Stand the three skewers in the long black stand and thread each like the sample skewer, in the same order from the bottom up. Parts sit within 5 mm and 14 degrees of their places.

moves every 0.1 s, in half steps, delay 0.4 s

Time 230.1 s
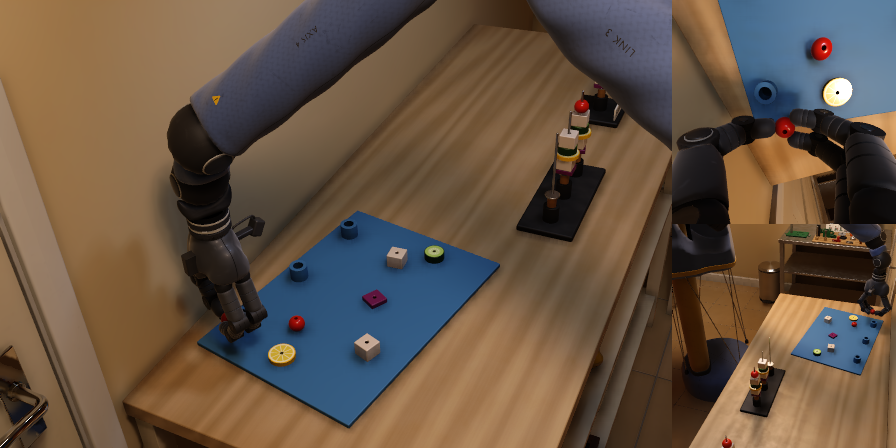C536 R444714484499600501563501422014t500479659i515516660m485515660e537561464

R593470554500492500500e565478517
R593470554502492498500e562478513
R593470554502492498500e560480512
R593470554502492498500e557480508
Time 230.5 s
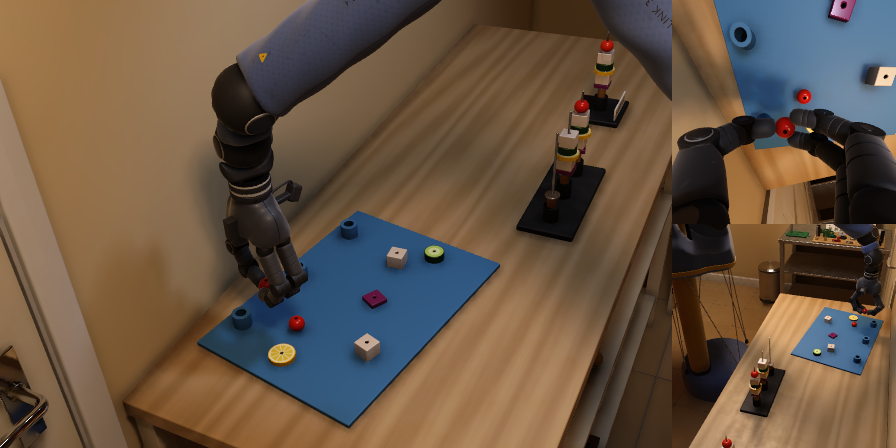C536 R460707494499600500566501425014t500479659i515516660m485515660e553555470

R595472553500492498500e556478504
R593472554500492498500
R593470554500492498500
R593472552502492498500
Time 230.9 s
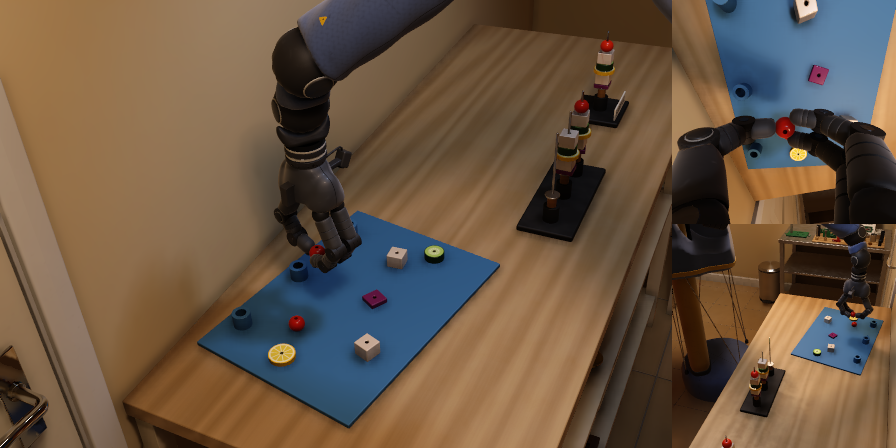C536 R480701506499600500571501429014t500480659i515516660m485515660e569549474

R593472554502494500500
R593470554500494500500
R593470554500492498500
R593470554502492498500
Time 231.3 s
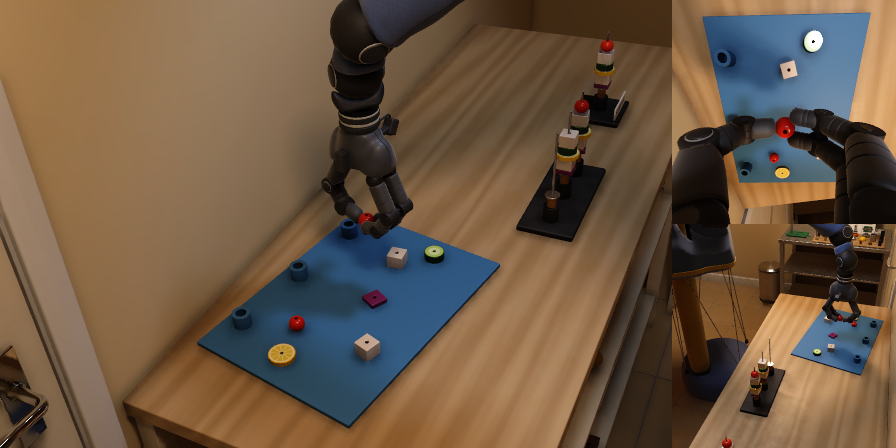C536 R499696517499600500575500434014t500480659i515516660m485515660e583542474

R593470554502492500500e529484492
R595472551500492500500
R593472554500492498500
R593472552500492498500
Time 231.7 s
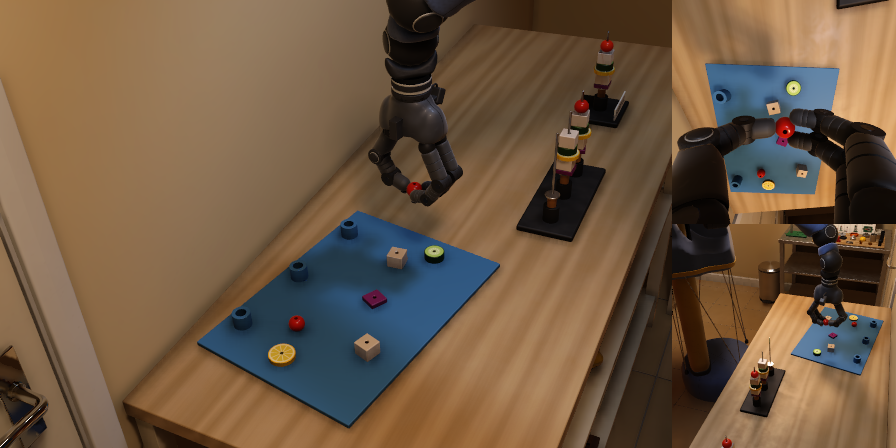C536 R519690529499600500578500438014t500480659i515516660m485515660e595537472

R593472554500492500500
R593470554502492500500
R593470554502492498500
R593472552500492498500
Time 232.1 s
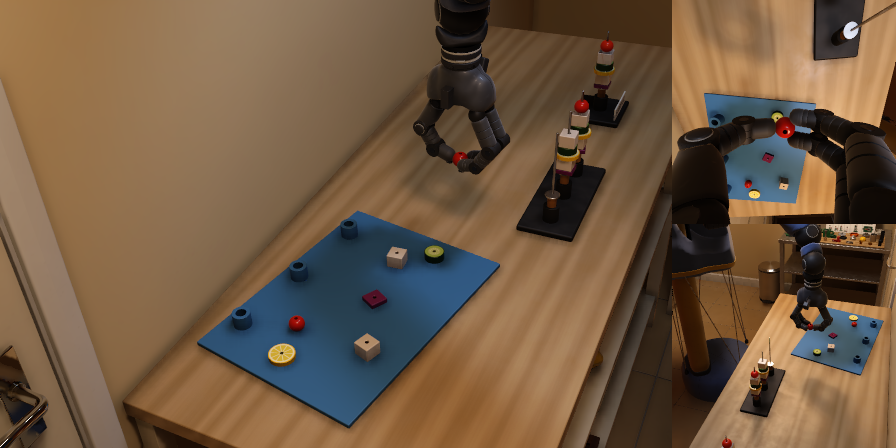C536 R538685541500600500582500442014t500480659i515516660m485515660e603532469

R593472552500494500500
R590476550502494500500
R586480547502494500500
R577490543
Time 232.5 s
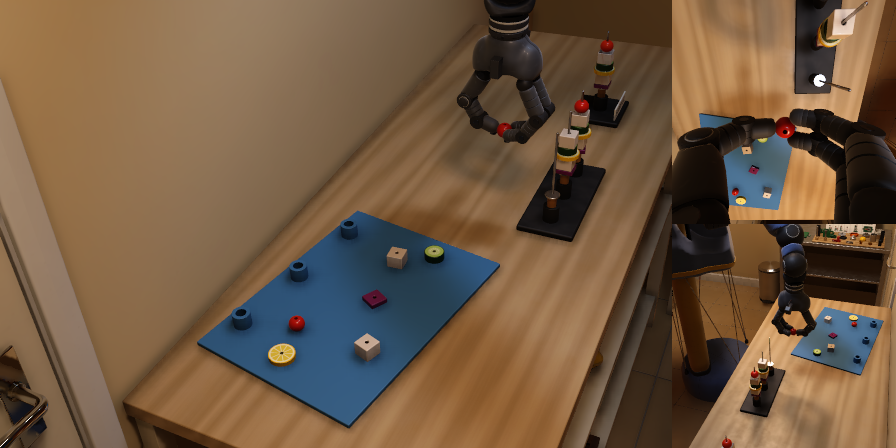C536 R558679552500600500585500448014t500480659i515516660m485515660e610529467

R565498537500496500500
R549506526
R527512513
R511512502
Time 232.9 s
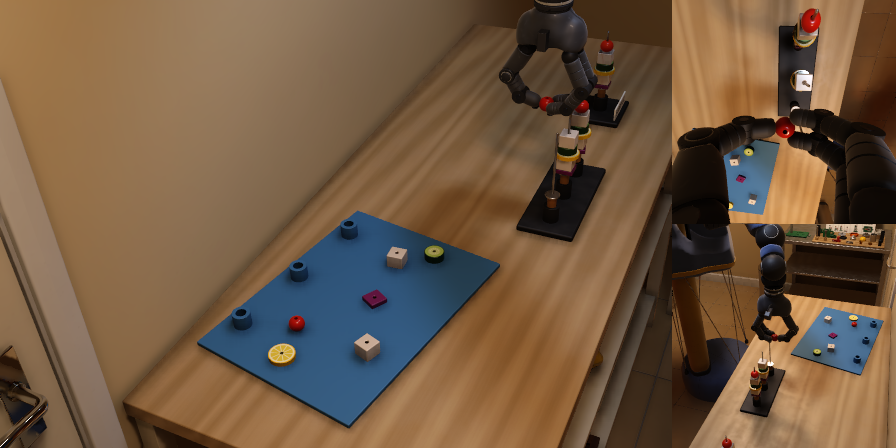C536 R577675564500600500588500452014t500480659i515516660m485515660e615529466

R502506498
hold
hold
hold
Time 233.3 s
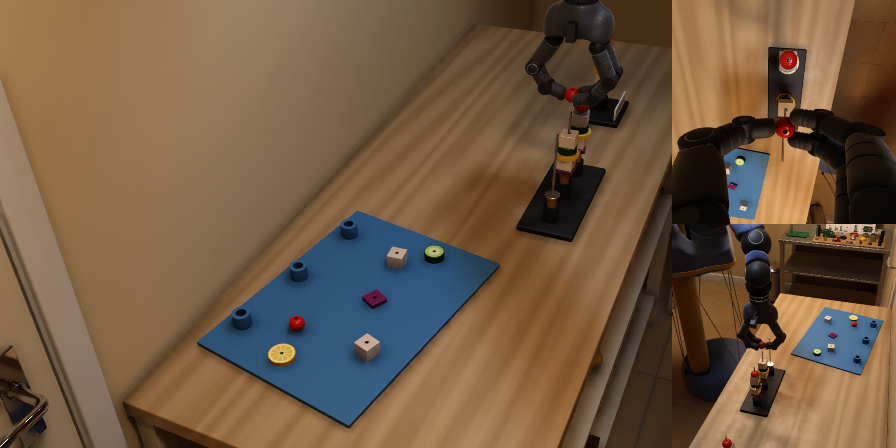C536 R587676570499600500588500453014t500480659i515516660m485515660e617532469

hold
R500498498
R498498498
hold
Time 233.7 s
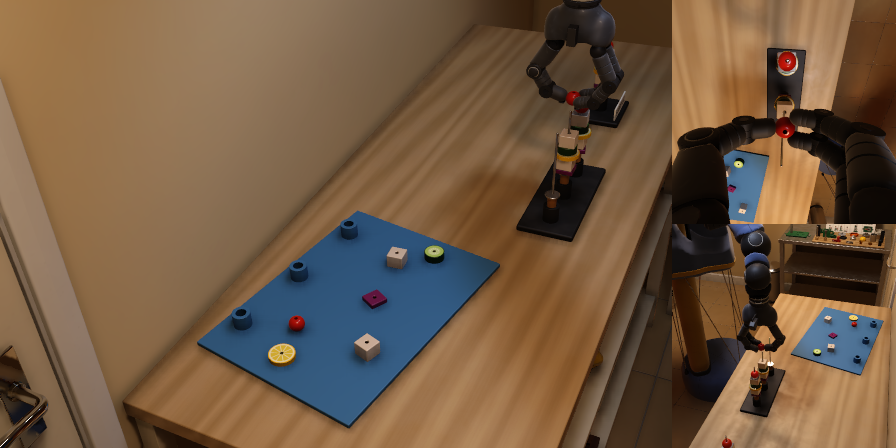C536 R587677570500600500588500453014t500480659i515516660m485515660e617532469

hold
Rt500502500i500497499m500497499
hold
R501498496
R501502494
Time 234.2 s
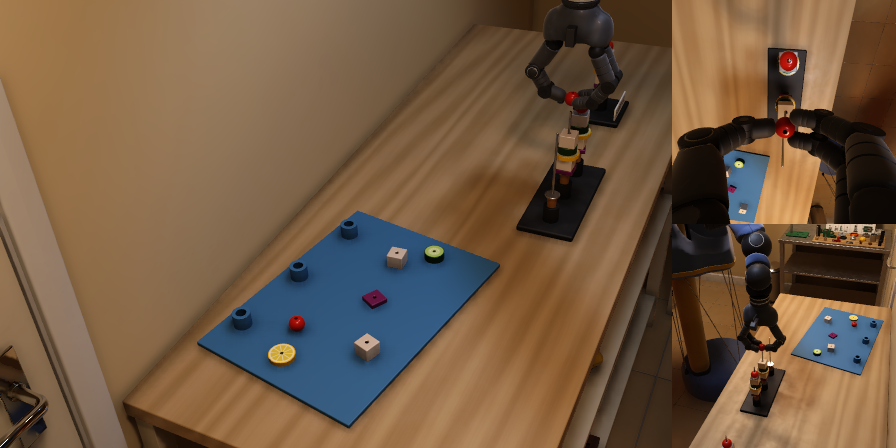C536 R587677570500600500588500453014t500480659i515516660m485515660e617532469

R501506494
R501508494
R499506494
R499506494
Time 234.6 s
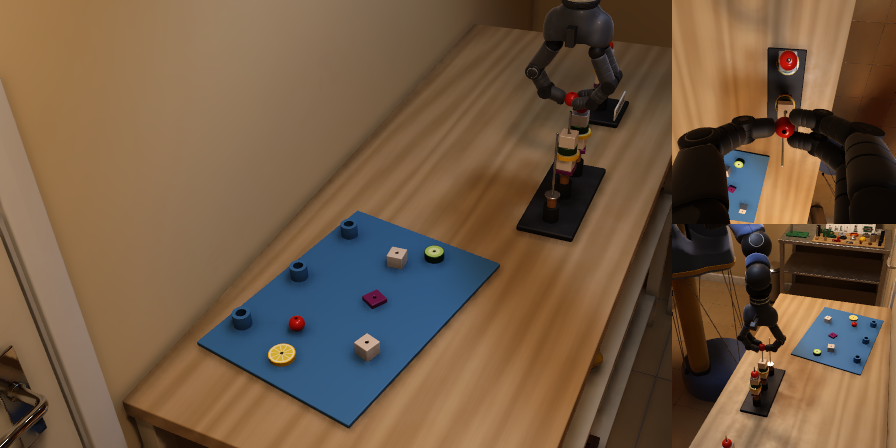C536 R587678570500600500588500453014t500479659i515515660m485515660e617532469

R499506494
R501506494
R501508496
R502512500
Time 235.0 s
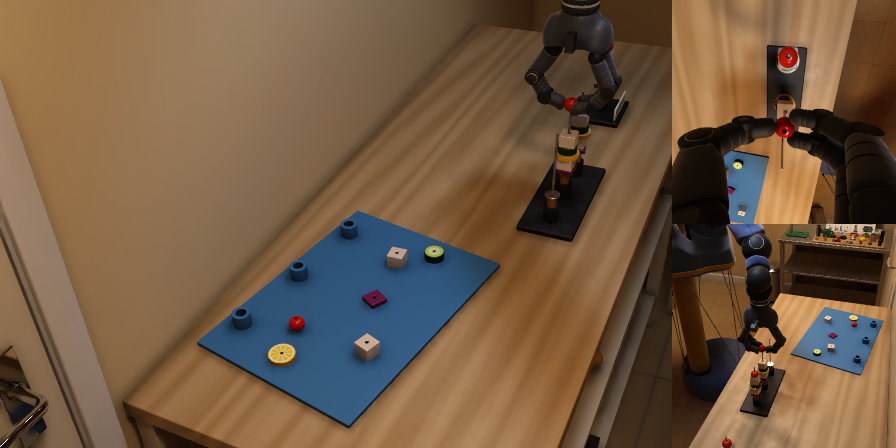C536 R587680569500600500588500453014t500479659i515515660m485515660e617533470

R502518502
R502526500
R502530498
R502526498
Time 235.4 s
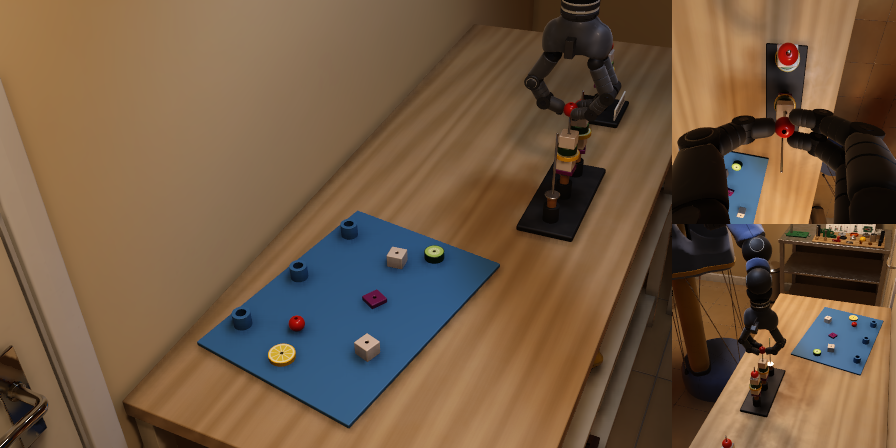C536 R586682568500600500588500453014t500479659i515515660m485515660e617534470

R502516498
hold
R502498498
hold
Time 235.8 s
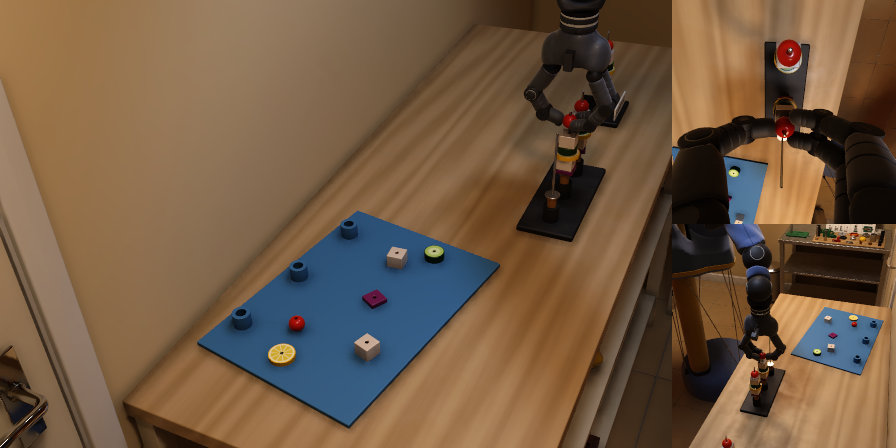C536 R587688569500600500588500453014t500479659i515515660m485515660e617537473

hold
R500500498t500501499i500499499m500499499
Rt500499500i500499500m500499500
R502500498t500498500i500502500m500502500
R502498498t500497500i500503500m500503500
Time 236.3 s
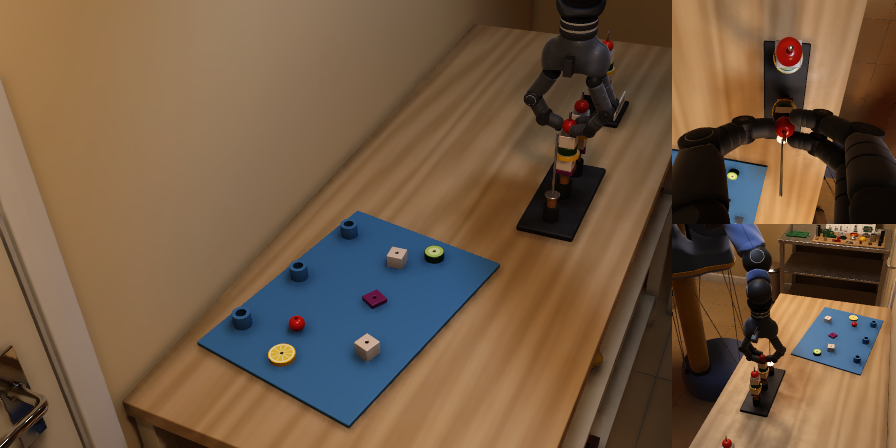C536 R587690569500600500588500453014t500479659i515515660m485515660e617538474

Rt500496500i500505500m500505500
Rt500493500i500510500m500510500
Rt500495499i500509500m500509500
Rm500507500
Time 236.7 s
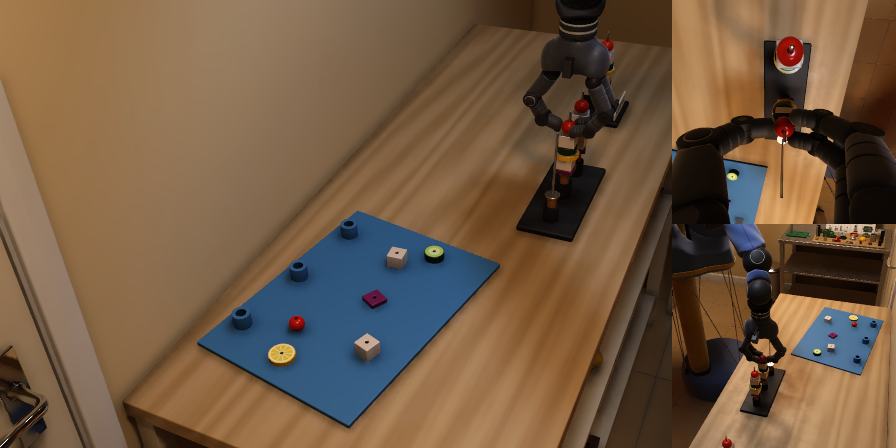C536 R587690569500600500588500453015t500478660i515515660m485515660e617538474

hold
Rt500501500
R502494498t500499500i500503500m500503500
R502478498t500498500
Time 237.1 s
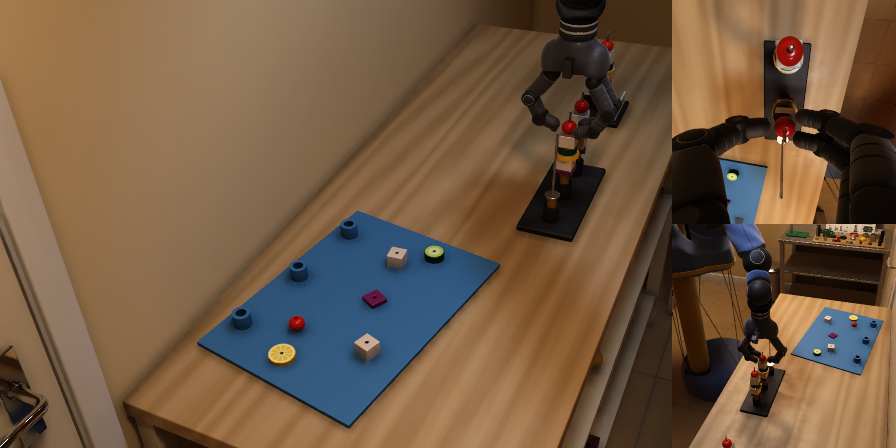C536 R587691569500600500588500453030t500471659i515524660m485524660e617539474

R499458496
R487434486500502500500
R467426472500504500500
R441448453500510500500
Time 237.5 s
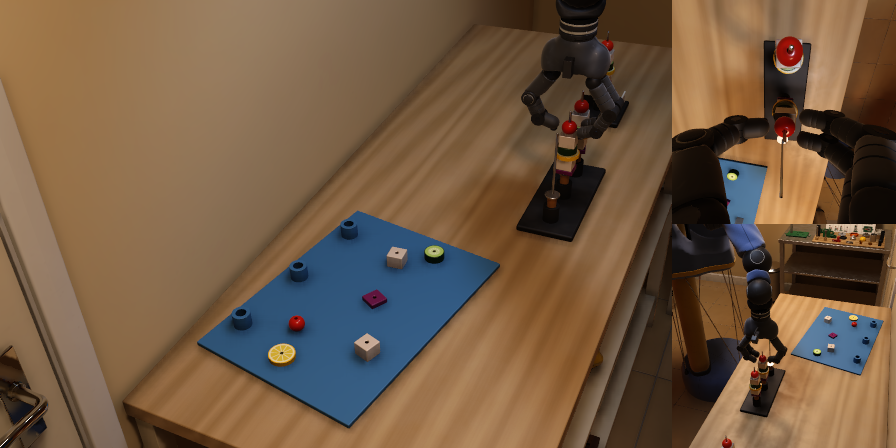C536 R587690569500600500588500453035t500471659i515528660m485528660e617538474

R422482439500514500500
R412506433498516498500
R410516433498516498500
R412524435498516500500
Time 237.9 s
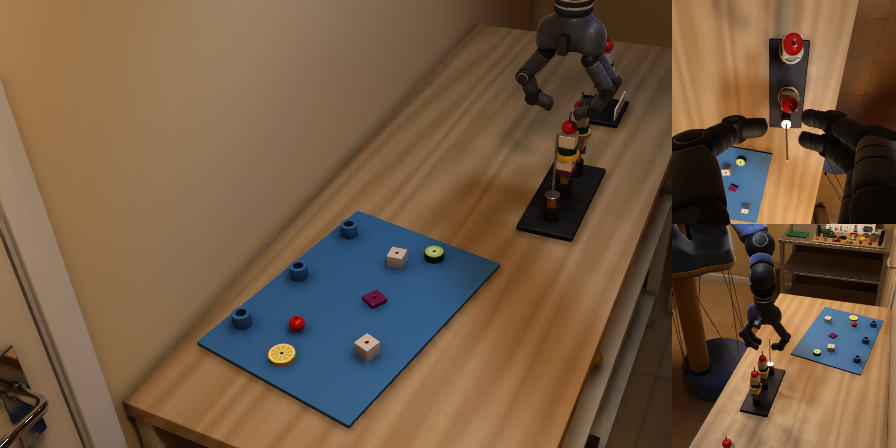C536 R583679566500600500588500452038t500469658i515529660m485529660e617531468

R414526432498516500500
R416528432500516500500
R416528432500516500500
R416530432498516502500
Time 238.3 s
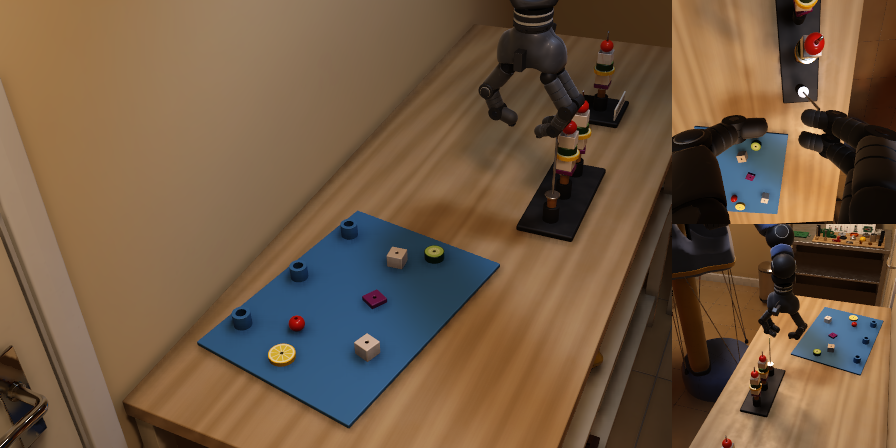C536 R563680552501600500581499441038t500469658i515529660m485529660e613529466

R414530434498516502500
R417528436500516500500
R416528434500516500500
R414528434500516500500
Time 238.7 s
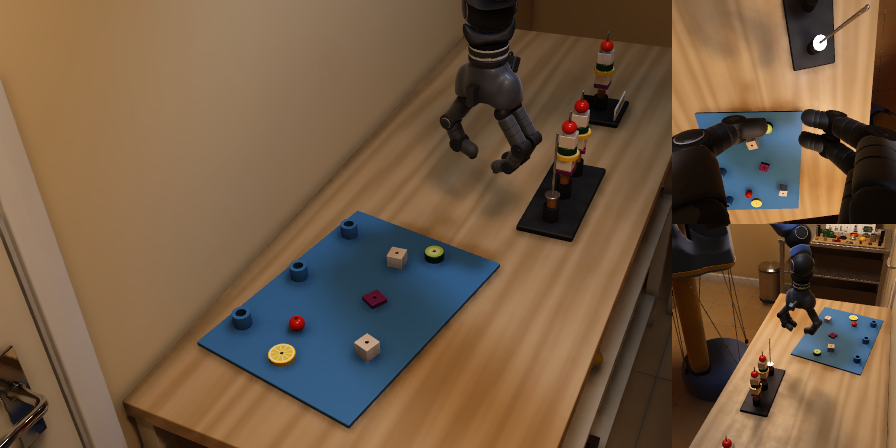C536 R547685540501600500574499433038t500469658i515529660m485529660e608531468

R416528434498516500500
R416528434498516502500
R416530434500516502500
R426532440500512500500
